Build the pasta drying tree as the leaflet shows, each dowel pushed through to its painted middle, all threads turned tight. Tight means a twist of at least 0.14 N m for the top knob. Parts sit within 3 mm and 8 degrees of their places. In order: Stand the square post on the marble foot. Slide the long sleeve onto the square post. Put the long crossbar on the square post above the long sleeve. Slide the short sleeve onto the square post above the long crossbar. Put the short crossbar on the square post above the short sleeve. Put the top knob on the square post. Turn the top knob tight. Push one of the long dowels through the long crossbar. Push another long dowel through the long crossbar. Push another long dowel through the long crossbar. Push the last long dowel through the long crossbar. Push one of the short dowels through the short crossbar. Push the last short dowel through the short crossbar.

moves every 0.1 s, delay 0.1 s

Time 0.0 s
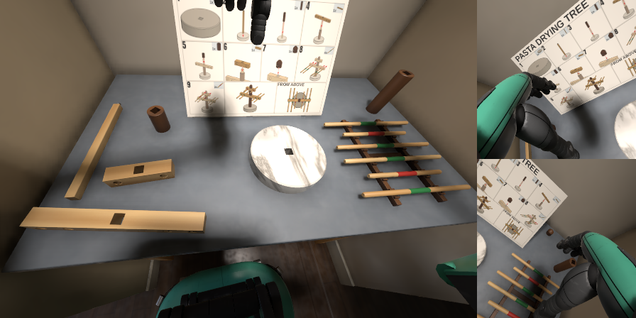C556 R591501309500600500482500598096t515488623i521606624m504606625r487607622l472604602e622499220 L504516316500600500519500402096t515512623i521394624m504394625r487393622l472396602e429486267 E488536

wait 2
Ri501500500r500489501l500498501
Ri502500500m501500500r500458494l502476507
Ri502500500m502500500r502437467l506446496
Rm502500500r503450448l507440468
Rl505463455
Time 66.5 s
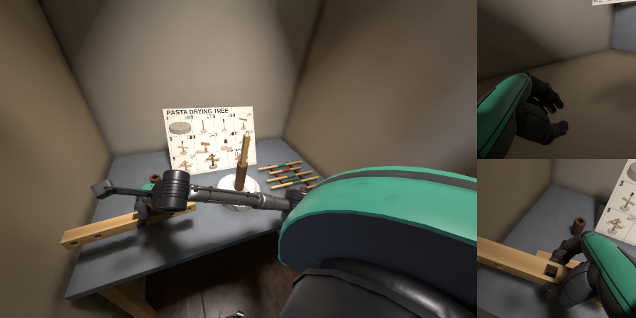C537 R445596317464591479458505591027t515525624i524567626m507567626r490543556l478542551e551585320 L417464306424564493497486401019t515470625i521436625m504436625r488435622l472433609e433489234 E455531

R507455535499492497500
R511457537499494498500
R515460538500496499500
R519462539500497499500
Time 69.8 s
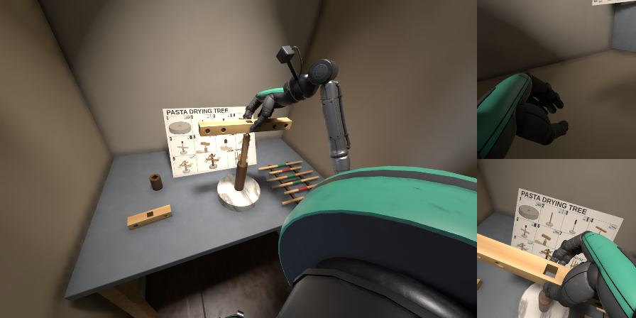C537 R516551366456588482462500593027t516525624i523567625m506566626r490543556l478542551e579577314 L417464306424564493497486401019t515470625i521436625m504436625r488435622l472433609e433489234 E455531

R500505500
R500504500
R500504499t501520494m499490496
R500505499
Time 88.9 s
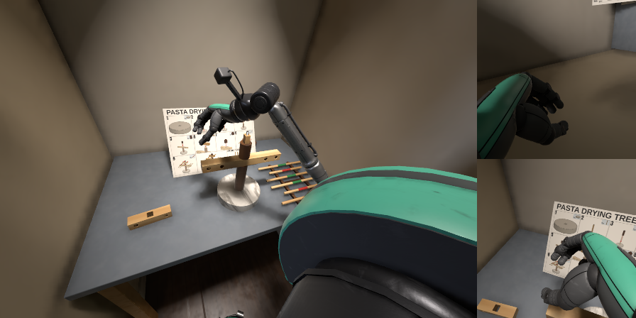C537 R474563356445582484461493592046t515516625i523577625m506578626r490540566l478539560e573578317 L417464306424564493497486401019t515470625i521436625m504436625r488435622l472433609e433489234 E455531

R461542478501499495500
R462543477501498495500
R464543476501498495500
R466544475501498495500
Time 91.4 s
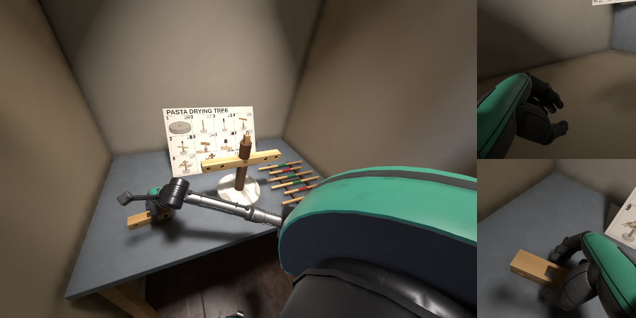C537 R440626332470594485454500589046t515516625i523577625m506578626r490540566l478539560e550596308 L417464306424564493497486401019t515470625i521436625m504436625r488435622l472433609e433489234 E455531

hold
hold
Rt500505500i500495500m500494500
hold
Rt500505500i500495500m500494500
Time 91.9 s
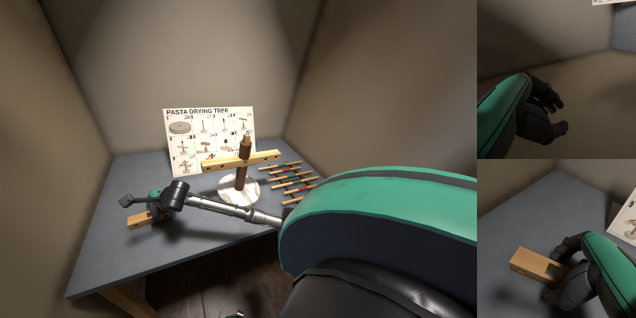C537 R440627332470594485454500589040t515519625i523574625m506574626r490540566l478539560e550596308 L417464306424564493497486401019t515470625i521436625m504436625r488435622l472433609e433489234 E455531

Rt500505500i500495500m500494500
Rt500505500i500495500m500494500
Rt500505500i500495500m500494500
Rt500500499i500495500m500499499
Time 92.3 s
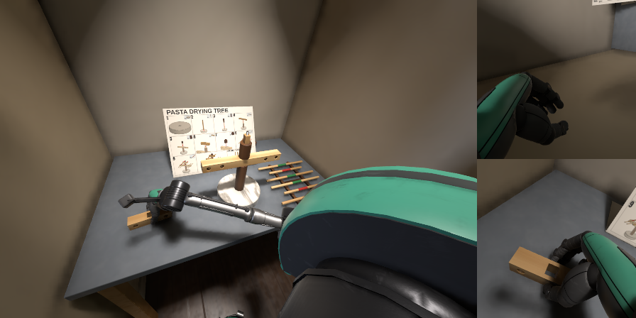C537 R440627332470594485454500589030t515523625i523569625m506568626r490540566l478539560e550596308 L417464306424564493497486401019t515470625i521436625m504436625r488435622l472433609e433489234 E455531

Rt500505499i500499500m500497499l500500499
Rt501513497i500497499m500495498r500500498l500500498
Rt502520495i499494498m500492497r500500497l501500497
Ri499493498m499491497r500500497
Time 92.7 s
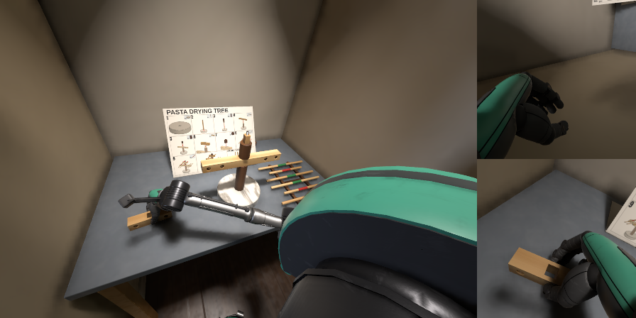C537 R440627332470594485454500589028t515525624i524568625m507567626r490540565l478539559e550596308 L417464306424564493497486401019t515470625i521436625m504436625r488435622l472433609e433489234 E455531

Ri499492498m499490497r500500497l501501497
Rr500500497
Rr500500497l500500498
Rr500500497l500500498
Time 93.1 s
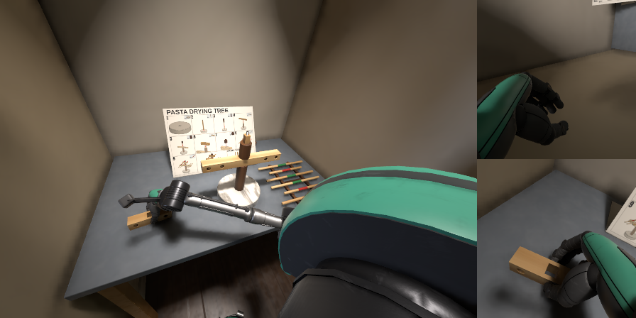C537 R440627332470594485454500589027t515525624i523567625m506567626r490540561l479540555e550596308 L417464306424564493497486401019t515470625i521436625m504436625r488435622l472433609e433489234 E455531

hold
R501494500r500501497l500501498
R501486501500500501500e501495506
R502475505501500503500
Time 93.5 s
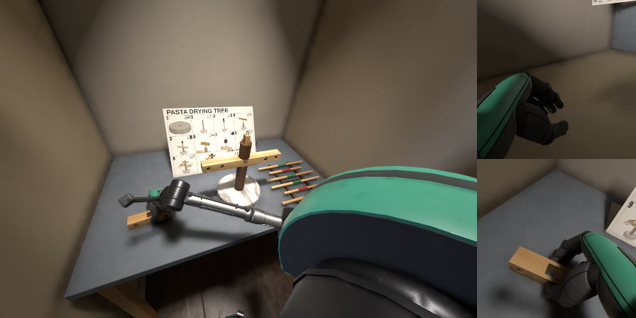C537 R440625332470594485454500589027t515525624i523567625m506567626r490541557l479541553e551595309 L417464306424564493497486401019t515470625i521436625m504436625r488435622l472433609e433489234 E455531

R504467510501501504500t501518495r499501499l500501498
R508459518502501505500
R511455524502501506500
R515454529502501506500r500502499
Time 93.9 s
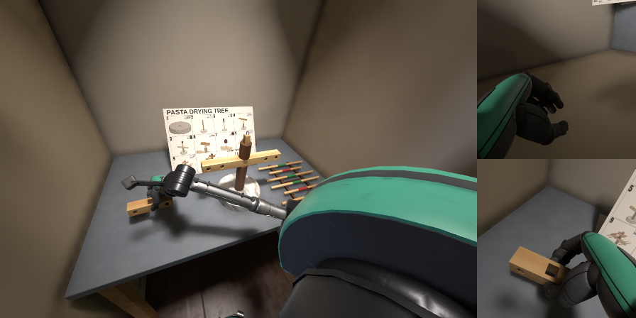C537 R443610338464592487455495589027t515525624i523567625m506567626r490541556l478542551e554591313 L417464306424564493497486401019t515470625i521436625m504436625r488435622l472433609e433489234 E455531

R518455531502501506500
R522456532502501505500e520479514
R525457531501501504500
R528457529501501504500
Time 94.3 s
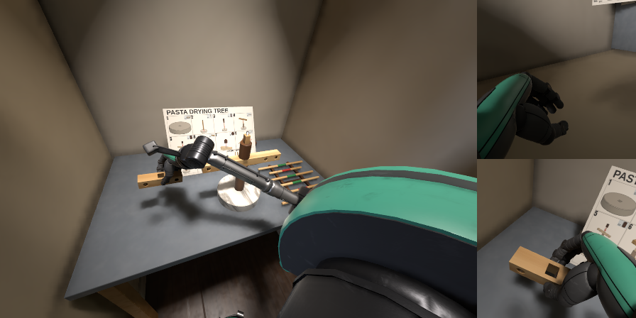C537 R451592351457590490457489590027t515525624i523567625m506567626r490543556l478542551e561584318 L417464306424564493497486401019t515470625i521436625m504436625r488435622l472433609e433489234 E455531

R530458527
R533459525501501502500
R535458522501501502500
R538460519
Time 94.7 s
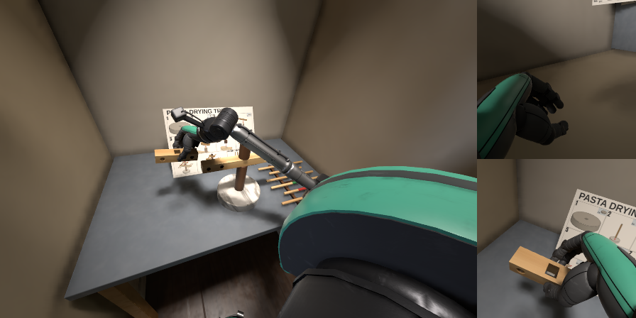C537 R464575361453588492459487590027t515525624i523567625m506567626r490543556l478542551e570575321 L417464306424564493497486401019t515470625i521436625m504436625r488435622l472433609e433489234 E455531

R540460516500501501500
R542462513500501501500
R543462510t500517495
R545464507500501499500
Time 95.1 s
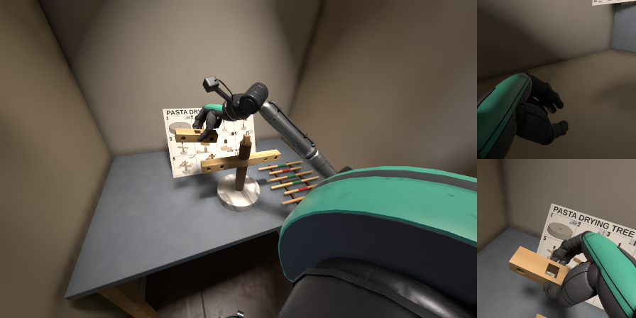C537 R480560366452587492460486590027t515525624i523567625m506567626r490543556l478542551e579569320 L417464306424564493497486401019t515470625i521436625m504436625r488435622l472433609e433489234 E455531

R547465505499502498500
R548468501498502497500
R549471499498502496500
R547479498497502494500
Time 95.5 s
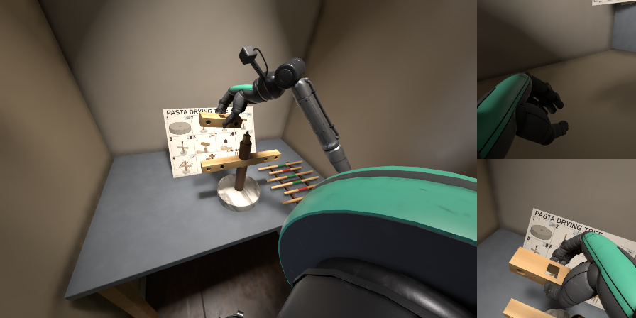C537 R499546367454589492462488592027t515525624i523567625m506567626r490543556l478542551e582568318 L417464306424564493497486401019t515470625i521436625m504436625r488435622l472433609e433489234 E455531

R543487498496502492500
R534500498496502490500
R525510498496502490500
R514516499496502492500
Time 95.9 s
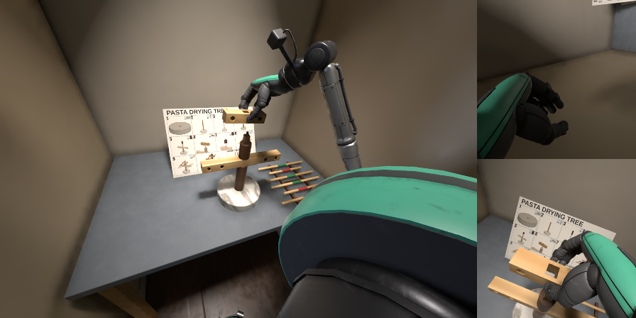C537 R514545366464593489463497593027t515525624i523567625m506567626r490543556l478542551e584567317 L417464306424564493497486401019t515470625i521436625m504436625r488435622l472433609e433489234 E455531

R507515500498501495500
R502510500499501497500
hold
hold
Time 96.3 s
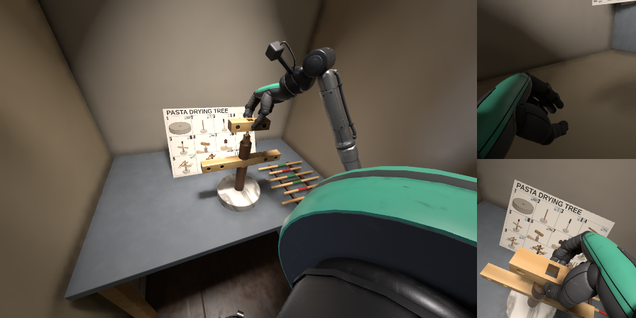C537 R516549366469594487465501594027t515525624i523567625m506567626r490543556l478542551e584569316 L417464306424564493497486401019t515470625i521436625m504436625r488435622l472433609e433489234 E455531

hold
R500500500
R499501500501500500500
R499503500502500500500
R499504500503500500500
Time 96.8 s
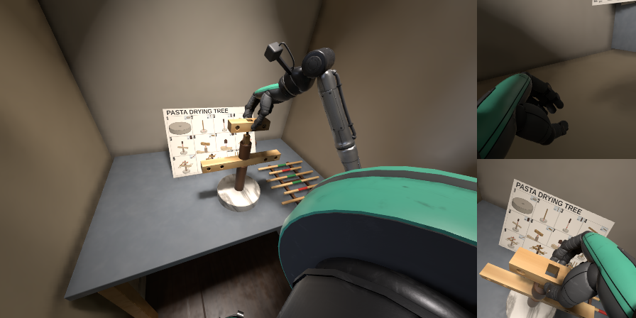C537 R515550366469594489465499594027t515525624i523567625m506567626r490543556l478542551e584569315 L417464306424564493497486401019t515470625i521436625m504436625r488435622l472433609e433489234 E455531

R499505500
R499505499
R500506499
R500506500t502517496i499491497m500490496
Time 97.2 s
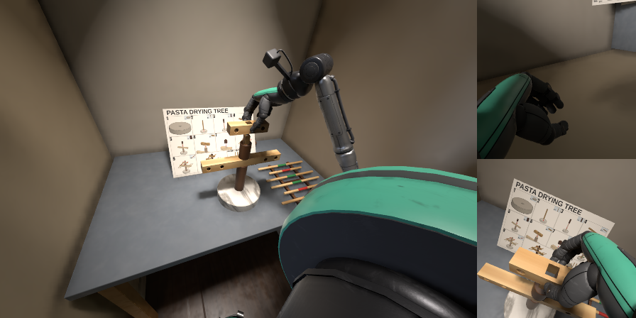C537 R515552366469594490465498593027t515525624i523567625m506567626r490543556l478542551e584572314 L417464306424564493497486401019t515470625i521436625m504436625r488435622l472433609e433489234 E455531

R500506500
R500505500
R500505500
R500505500
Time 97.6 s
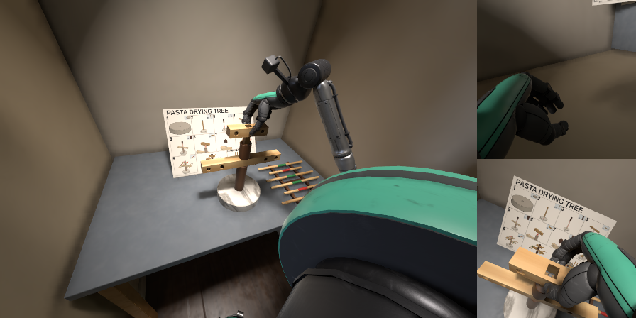C537 R515555366469594490465498593027t515525624i523566625m507566625r490543556l478542551e584573313 L417464306424564493497486401019t515470625i521436625m504436625r488435622l472433609e433489234 E455531

R500505499
R500504499
R500502500
hold
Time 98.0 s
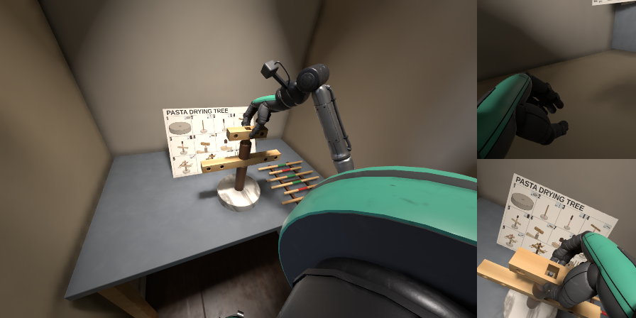C537 R515557366469594490465498593027t515525624i523566625m507566625r490543556l478542551e584575312 L417464306424564493497486401019t515470625i521436625m504436625r488435622l472433609e433489234 E455531

hold
hold
R500502499
R500505499
R500509500
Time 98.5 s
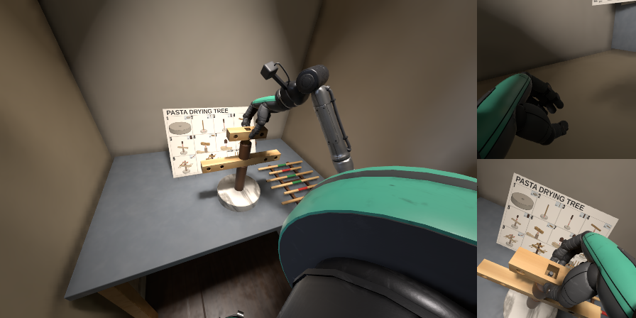C537 R515558366469594490465498593027t515525624i523566625m507566625r490543556l478542551e583576311 L417464306424564493497486401019t515470625i521436625m504436625r488435622l472433609e433489234 E455531

R501510500
R501510500
R500507500t501514497i499494499m500493498
R500504500t500505499i500498499m500498499
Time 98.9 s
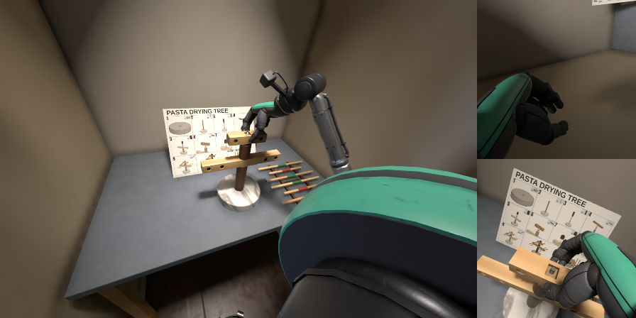C537 R515562366469594490464498593027t515524624i523567625m507566625r490543556l478542551e583578309 L417464306424564493497486401019t515470625i521436625m504436625r488435622l472433609e433489234 E455531

Rt500499500i500501500m500501500
R500500500500501500500t500499500i500501500m500501500
Rt500498500i500502500m500502500
Rt500498500i500502500m500502500
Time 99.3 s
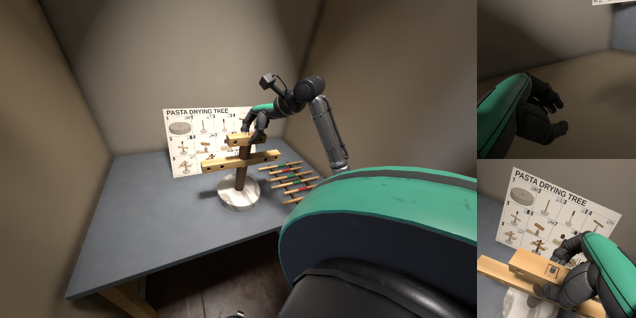C537 R515562366469594490465498594031t515522624i524569625m507568626r490543556l478542551e583578309 L417464306424564493497486401019t515470625i521436625m504436625r488435622l472433609e433489234 E455531

Rt500495500i500505500m500507500r500499501l500499501
Rt500494500i500507500m500508500r500499502l501497503
Rr500498506l500499504
Rt500498500r500499504l500499503
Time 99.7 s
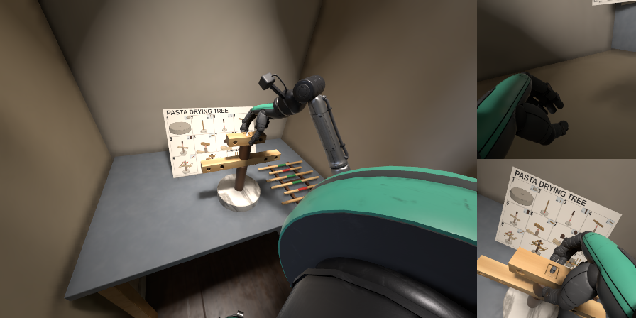C537 R515562366469594490465498594044t515517624i524575625m507576626r490542559l478539553e583578309 L417464306424564493497486401019t515470625i521436625m504436625r488435622l472433609e433489234 E455531

Ri500502501r500497504l501500506
Rr500498503
Rr500499503
hold
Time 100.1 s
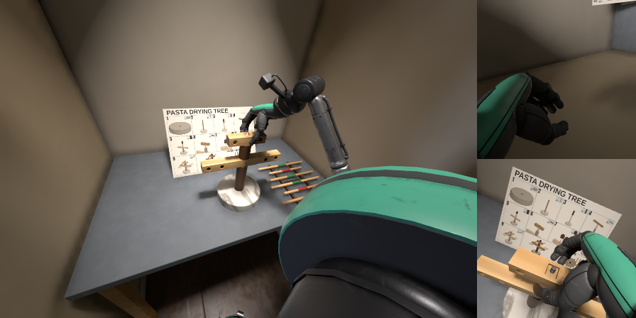C537 R515562366469594490465498594046t515516624i524577626m507577626r490539564l479539559e583578309 L417464306424564493497486401019t515470625i521436625m504436625r488435622l472433609e433489234 E455531

Rr500500502
Rr500501502
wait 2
R502494500
R504488500
R506479500
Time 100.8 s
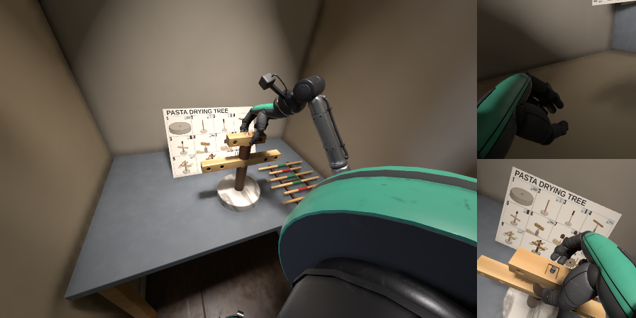C537 R516561366469594490465498594046t515516624i524577626m507577626r490540566l479539559e583577310 L417464306424564493497486401019t515470625i521436625m504436625r488435622l472433609e433489234 E455531

R507474499t500499500i500501500m499501500
R508471496500498502500
R509472491501497504500
R511480485502495507500e501504496
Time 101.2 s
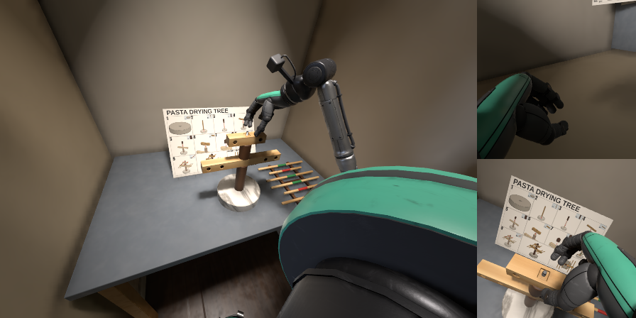C537 R518551365467594490464497593047t515516624i524578626m506578626r490540566l479539559e583573313 L417464306424564493497486401019t515470625i521436625m504436625r488435622l472433609e433489234 E455531

R512489481502493510500e502514487
R513502480502490513500e497528478
R516512479503489513500e494536469
R518523478504489512500e494539459
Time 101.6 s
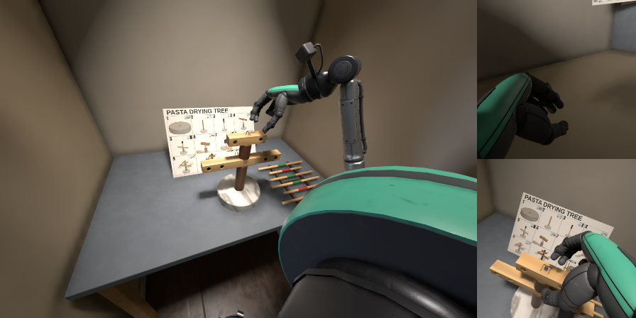C537 R523548358455589489455488589048t515515624i524578626m506578626r490540566l479539559e582583305 L417464306424564493497486401019t515470625i521436625m504436625r488435622l472433609e433489235 E455531

R520530477505490509500e491538455
R519538477504492505500e494532450
R517543479504494501500e498524446
R513548483503496497500e498518448
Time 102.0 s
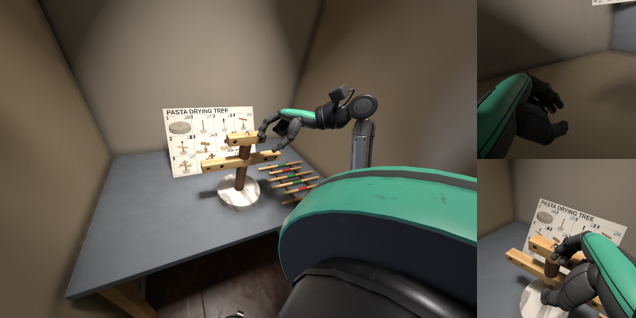C537 R530560349447584489447477581048t515515624i524578626m506578626r490540566l479539559e580596285 L417464306424564493497486401019t515470625i521436625m504436625r488435622l472433609e433489234 E455531

R508551486503498493500
R502553489502499490500
R497553492501501488500
R494554494501502486500
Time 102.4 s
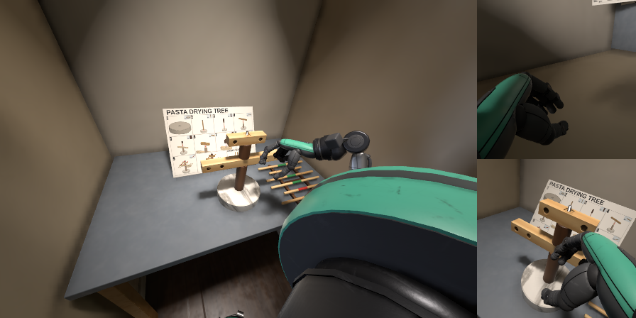C537 R533581344456589490442480579048t515515624i524578626m506578626r490540566l479539559e577601267 L417464306424564493497486401019t515470625i521436625m504436625r488435622l472433609e433489234 E455531

R491553495501502485500e506495467
R490550497501503485500e514489473
R489545498501503486500
R491536498501503488500
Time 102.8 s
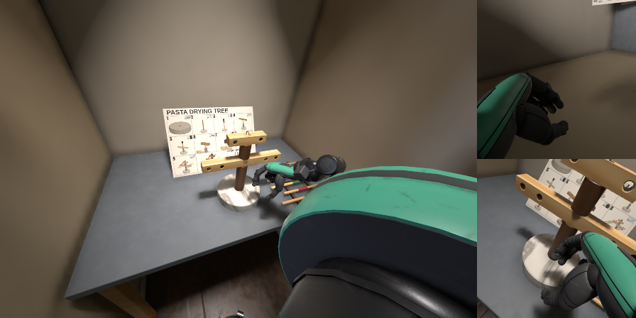C537 R530603342474596492442491581048t515515624i524578626m506578626r490540566l479539559e581598256 L417464306424564493497486401019t515470625i521436625m504436625r488435622l472433609e433489235 E455531

R492526499500502491500
R496514499500501495500
hold
hold
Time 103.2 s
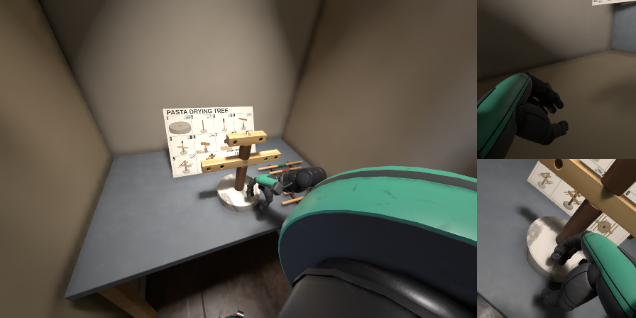C537 R528612342484599493443497582048t515515624i524578626m506578626r490540566l479539559e581598254 L417464306424564493497486401019t515470625i521436625m504436625r488435622l472433609e433489234 E455531

hold
B499498500
B498493500
B496484500
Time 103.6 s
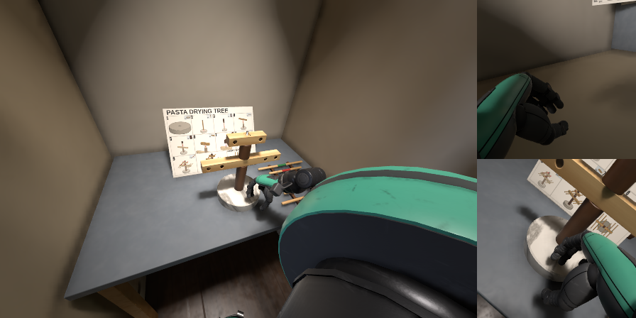C536 R528612342485599493443497582048t515515624i524578626m506578626r490540566l479539559e581598255 L417464306424564493497486401019t515470625i521436625m504436625r488435622l472433609e434489235 E455531

B493475500
B491467500
B489461500
R501500501 B488456499
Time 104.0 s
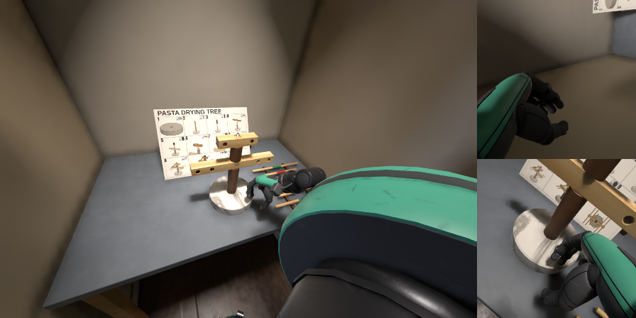C537 R528612342484599493443497582048t515515624i524578626m506578626r490540566l479539559e581598255 L417464306424564493497486401019t515470625i521436625m504436625r488435622l472433609e433489235 E455531

B487453499
B487452500
B487453500
B487455500
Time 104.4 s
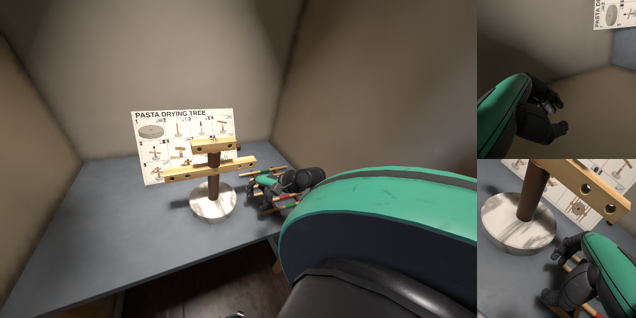C537 R528612342484599493443497582048t515515624i524578626m506578626r490540566l479539559e580598255 L417464306424564493497486401019t515470625i521436625m504436625r488435622l472433609e433489234 E455531

B488458499
B490463500
B492470500
B494479500
